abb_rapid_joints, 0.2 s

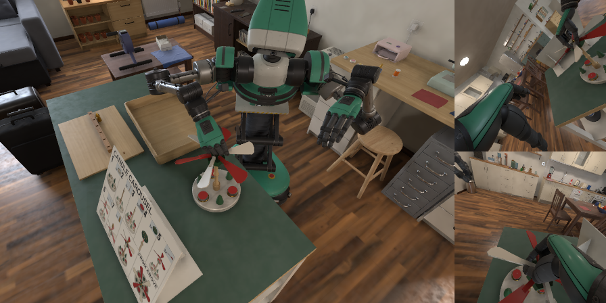R joints 106 63 -69 103 98 -67 31, 564 -172 232, -7 38 -92, 95 31 5, 0, tips 15 37 125, 16 56 125, 7 45 63, -10 43 57, -22 42 52. L joints 79 38 -20 114 64 -90 1, 556 149 310, 42 -6 -90, -65 67 -35, 96, tips 15 12 123, 21 -106 124, 4 -106 125, -13 -107 122, -28 -104 102. Torso joints 152. Base. Camera 1109 -154 834, -67 -2 -74, -5 100 2
T_ROB_R: MoveAbsJ [106.3,63.0,-68.9,102.9,98.1,-67.1,30.6], vmax, fine, tool0;
T_ROB_R: g_MoveTo 0.0;
T_ROB_R: Set_thumb [15.4,36.6,124.5];
T_ROB_R: Set_index [16.0,55.9,125.4];
T_ROB_R: Set_middle [6.5,45.4,63.2];
T_ROB_R: Set_ring [-10.0,42.7,56.6];
T_ROB_R: Set_little [-22.0,41.7,51.6];
T_ROB_L: MoveAbsJ [78.7,38.5,-20.5,114.4,63.6,-90.1,0.8], vmax, fine, tool0;
T_ROB_L: g_MoveTo 96.0;
T_ROB_L: Set_thumb [15.0,12.0,123.1];
T_ROB_L: Set_index [21.1,-105.7,124.2];
T_ROB_L: Set_middle [4.0,-106.2,125.3];
T_ROB_L: Set_ring [-12.5,-106.9,121.5];
T_ROB_L: Set_little [-28.1,-104.4,102.2];
Set_torso [152.1];
Set_base [0.0,0.0,0.0];

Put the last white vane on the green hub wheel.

T_ROB_R: MoveAbsJ [105.9,63.2,-69.0,103.1,97.8,-66.7,30.5], vmax, fine, tool0;
T_ROB_R: g_MoveTo 0.2;
T_ROB_R: Set_thumb [15.6,53.6,118.6];
T_ROB_R: Set_index [19.0,39.1,118.7];
T_ROB_R: Set_middle [6.5,45.4,63.0];
T_ROB_R: Set_ring [-10.1,43.0,56.7];
T_ROB_R: Set_little [-21.7,41.7,51.7];
T_ROB_L: MoveAbsJ [78.8,38.4,-20.5,114.3,63.6,-90.1,0.8], vmax, fine, tool0;
T_ROB_L: Set_index [21.1,-105.6,124.2];
Set_base [-0.1,0.0,0.0];
